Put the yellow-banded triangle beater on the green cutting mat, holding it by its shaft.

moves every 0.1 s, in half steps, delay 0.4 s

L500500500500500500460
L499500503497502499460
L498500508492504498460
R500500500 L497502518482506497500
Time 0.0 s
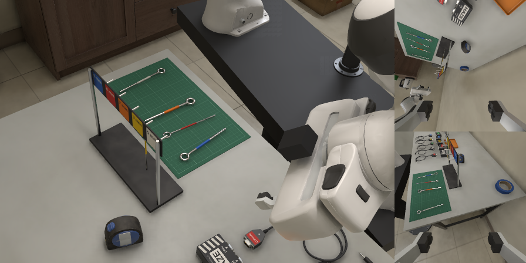C549 R427650499526562426406497465080e515561564 L532627345440573532460506409080e629560424

L495504531471510494475
L492506542467512491500
L489510545467514491500
L489514545466514492500
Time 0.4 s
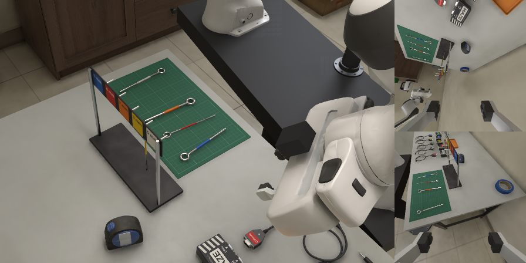C549 R427650499526563426406497465080e515561564 L531627347442577526456498410034e630560427

L487516546466514492500
L488518548467514491500
L487520546467514491500
L488520544467514491500
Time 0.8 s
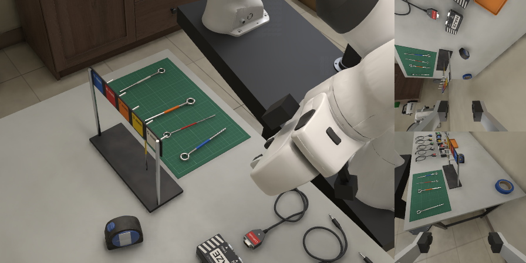C549 R427650499526563426406497465080e515561564 L529629356449585513447480417034e635564436

L487522542466514489500
L487524542467514491500
L485526543467516491500
L485526543467516491500
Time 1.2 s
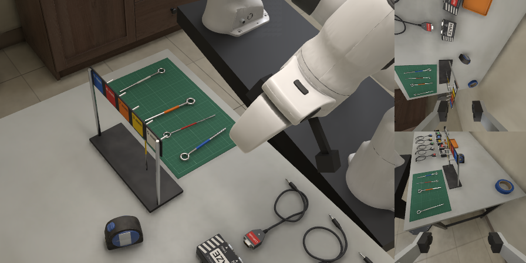C549 R427650499526562426406497465080e515561564 L526633366455589495437464431034e639568444

L484528541467516491500
L486528540469516490500
L485528538469516490500
L485530538470518492500
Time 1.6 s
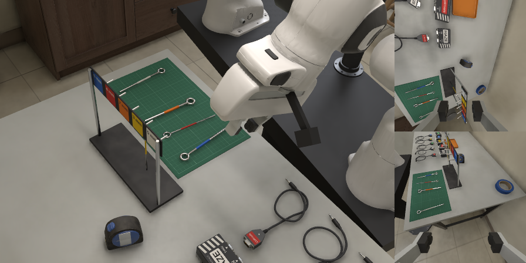C549 R427650499526563426406497465080e515561564 L523640377460588475426453452034e640571450

L484530537470518492500
L483530535470518492500
L481530536470518492500
L481532536470520492500
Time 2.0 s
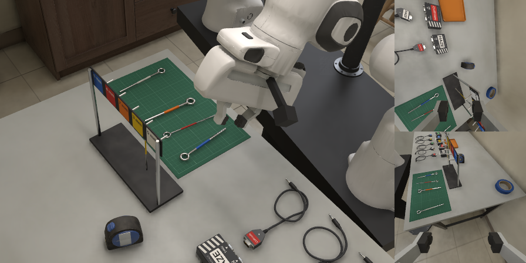C549 R427650499526563426406497465080e515561564 L520646386461583459418449475034e639575456

L481532536470520492500
L480532534470520492500
L478530534470520492500
L477530532471522494500
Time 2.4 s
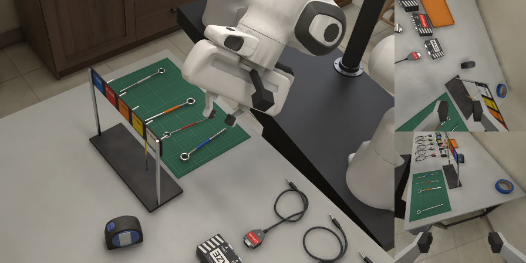C549 R427650499526562426406497465080e515561564 L516653394460573445413452499034e635579464

L476532530471522494500
L476534530471522494500
L475534528472522495500
L473532525472522495500
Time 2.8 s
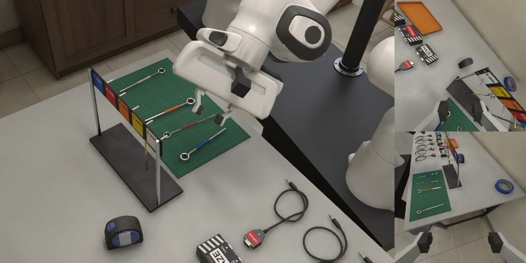C549 R427650499526562426406497465080e515561564 L511659400455563437412458521034e631588473

L470532524472522495500
L469532522471524498500
L468530516471524498500
L468526512471522498500
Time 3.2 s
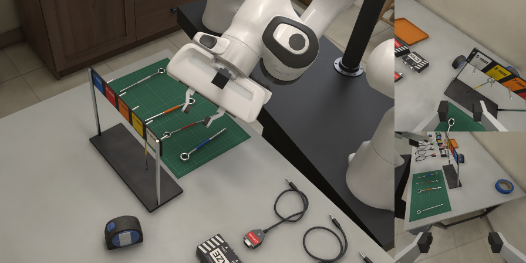C549 R427650499526563426406497465080e515561564 L506667406447549431415469544034e626602483

L470524508471522498500
L474518503474522499500
L477512500477520500500
L481508499479516500500
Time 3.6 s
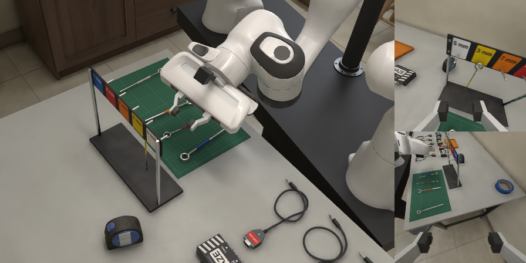C549 R427650499526563426406497465080e515561564 L498675411434533432426485565034e622621491

L488506500485512502500
L494502497491508501500
L496500498496504500500
hold
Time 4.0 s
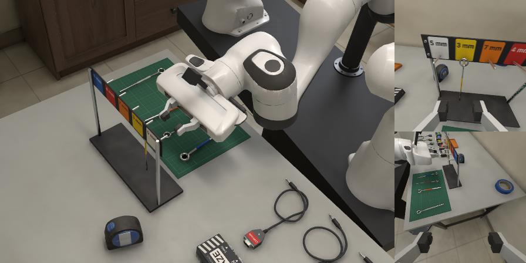C549 R427650499526563426406497465080e515561564 L493678411425521437435498576034e619640493

hold
L495500496
L488502486
L473506474e447504496
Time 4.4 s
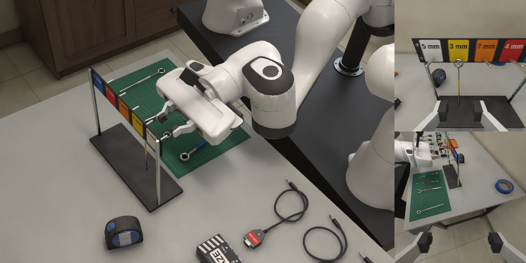C549 R427650499526562426406497465080e515561564 L493678411424519438437500578034e618645493

L460508466500502500500e426502492
L459508464
L466508469500502500500
L477506481
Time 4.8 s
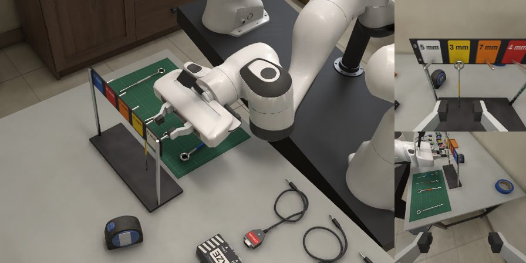C549 R427650499526562426406497465080e515561564 L488679407424519438437500578034e612645493

L488502491
L496500498
hold
hold
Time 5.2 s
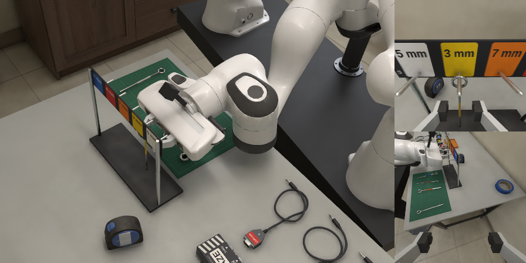C549 R426650499526563426406497465080e515561564 L482680401423519439438500578034e599646490

hold
L500500500500500500466
hold
hold
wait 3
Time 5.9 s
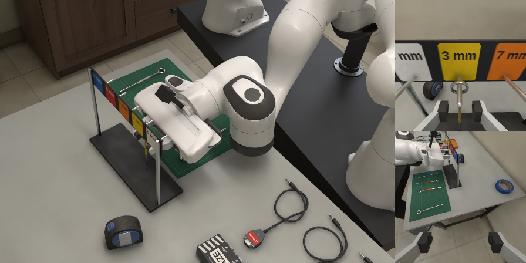C549 R427650499526562426406497465080e515561564 L481680401423519439438500578034e598647490

hold
hold
L501498502
L505494504
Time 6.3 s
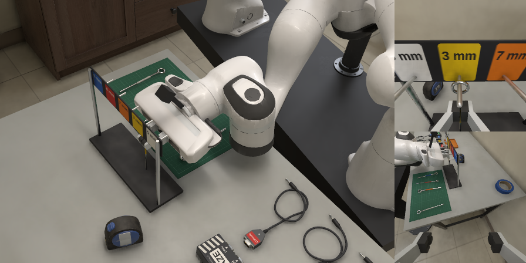C549 R427650499526562426406497465080e515561564 L481680401423519439438500578002e598647490

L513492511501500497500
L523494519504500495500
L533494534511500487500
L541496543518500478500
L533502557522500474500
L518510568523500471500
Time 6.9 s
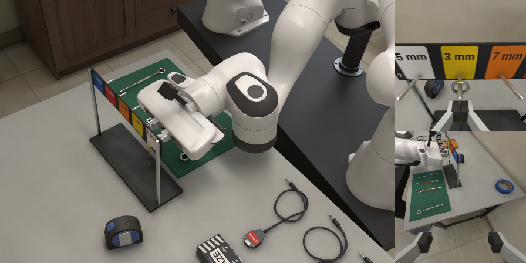C549 R427650499526562426406497465080e515561564 L485679404424523440438500579001e602642491

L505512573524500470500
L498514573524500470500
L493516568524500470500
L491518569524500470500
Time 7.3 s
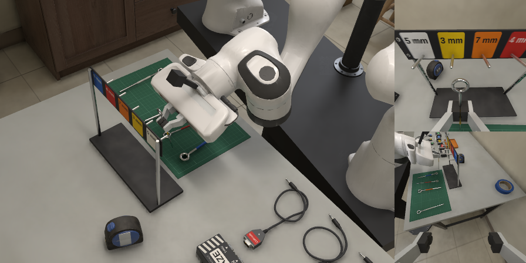C549 R427650499526562426406497465080e515561564 L491680417431547446439501579001e609613488

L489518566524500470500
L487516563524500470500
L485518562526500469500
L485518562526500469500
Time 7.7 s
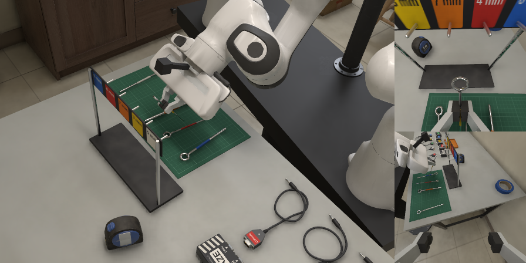C549 R427650499526563426406497465080e515561564 L490684431442568455439501579001e607589474

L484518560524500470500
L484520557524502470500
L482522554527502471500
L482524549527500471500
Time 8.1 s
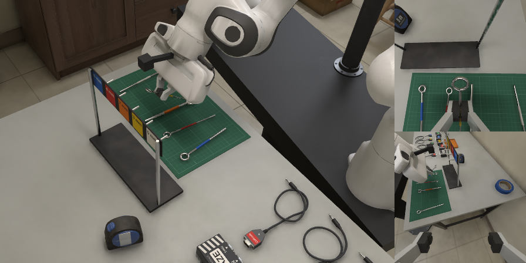C549 R427650499526563426406497465080e515561564 L487688445461587468439501579001e597576457

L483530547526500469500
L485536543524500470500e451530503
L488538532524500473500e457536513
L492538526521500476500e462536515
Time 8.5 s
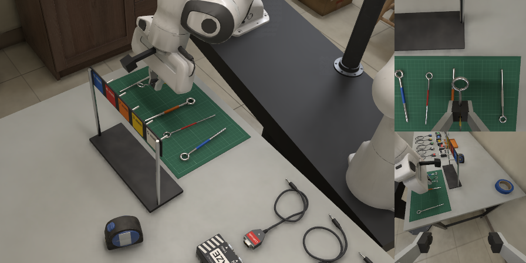C549 R427650499526563426406497465080e515561564 L483693457482597485439501579001e585575448

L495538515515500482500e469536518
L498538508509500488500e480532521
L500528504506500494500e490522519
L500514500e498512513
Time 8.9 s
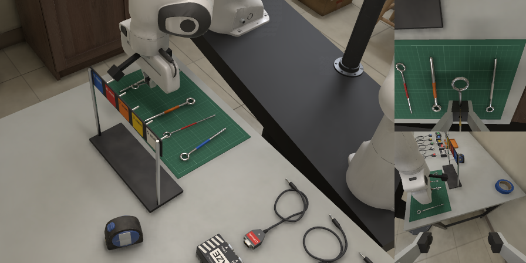C549 R426650499526563426406497465080e515561564 L480701466505600503440500580001e576583450

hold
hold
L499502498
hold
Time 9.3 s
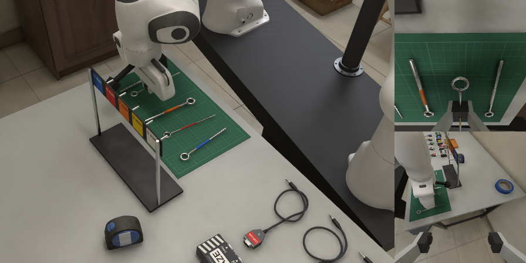C549 R427650499526562426406497465080e515561564 L480706467509599507440500580001e573587454

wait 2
L500508500494500506500
L500518500491500512500e513512527
L501526502491500512500e515520538
L499528498491500512500
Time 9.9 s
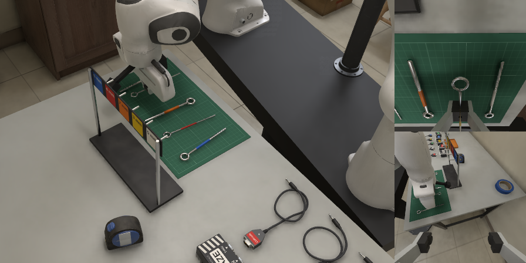C549 R427650499526562426406497465080e515561564 L480706466509599507440500580001e573588454

L499522498
L500512500
L500504500
hold
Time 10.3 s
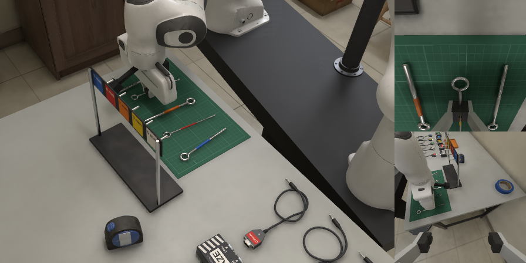C549 R427650499526562426406497465080e515561564 L480712466499600499440500580001e575591460

hold
L501502502498500501539
hold
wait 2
L500500500
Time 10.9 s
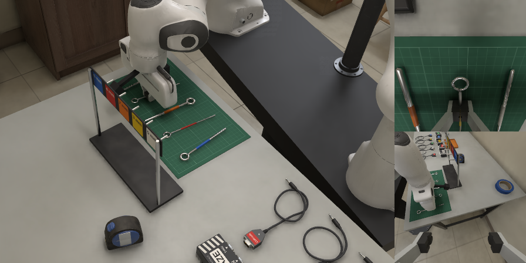C549 R427650499526562426406497465080e515561564 L480712466499600499440500580001e575592461

hold
L500496500
L500488500
L500468500503500505500
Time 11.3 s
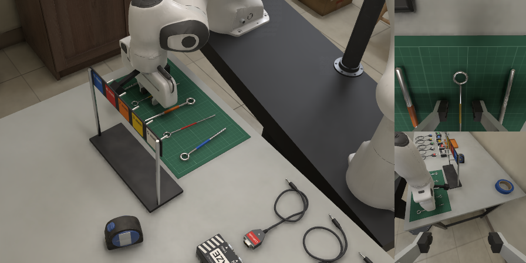C549 R427650499526562426406497465080e515561564 L480713466499600499440500580040e575592461

L501444502507500512500
L503428505509500520500
L505424509510500526500
L509426511511500528500
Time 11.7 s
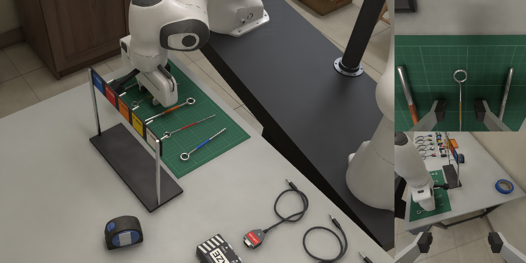C549 R426650499526562426406497465080e515561564 L480709466497600500440499580040e577590460

L510428513511500528500e540450457
L509442511508500523500
L507466508504500511500
L504486507
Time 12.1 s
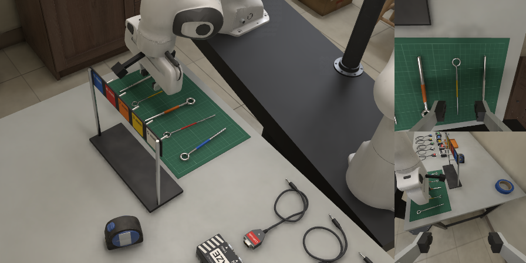C549 R427650499526562426406497465080e515561564 L481695468481598507442483579040e586578453

L501494502
hold
hold
hold
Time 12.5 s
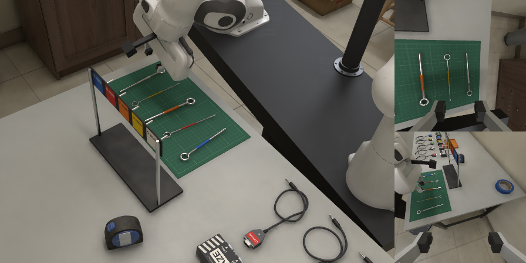C549 R427650499526562426406497465080e515561564 L483684470468594513445471578040e591572448

hold
hold
hold
hold
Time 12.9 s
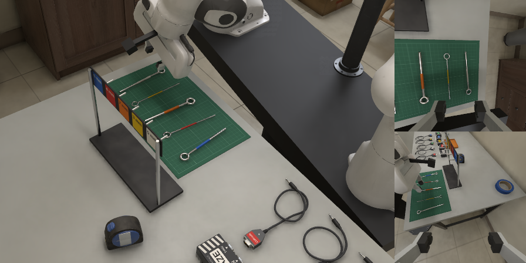C549 R427650499526562426406497465080e515561564 L483684470469594513445471578040e591572448

hold
hold
hold
hold
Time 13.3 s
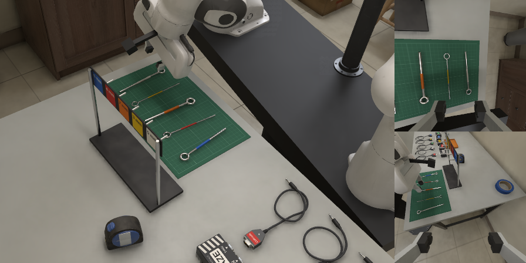C549 R427650499526562426406497465080e515561564 L483684470469594513445471578040e591572448

hold
hold
hold
hold
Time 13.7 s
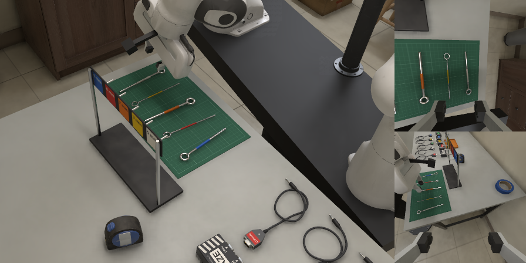C549 R427650499526562426406497465080e515561564 L483684470469594513445471578040e591572448

done
